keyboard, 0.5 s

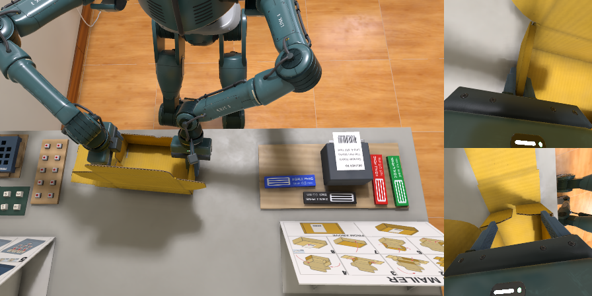R -352 899 287, 0 100 1, 8 -1 100, 92. L -130 960 250, -5 87 -49, -100 0 10, 9. Base. Camera 985, -4 95 32, 100 4 0

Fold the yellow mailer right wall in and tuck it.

R> a83 r26 w2 q42 x63 L> d2 f1 s1 k1 l3 z17
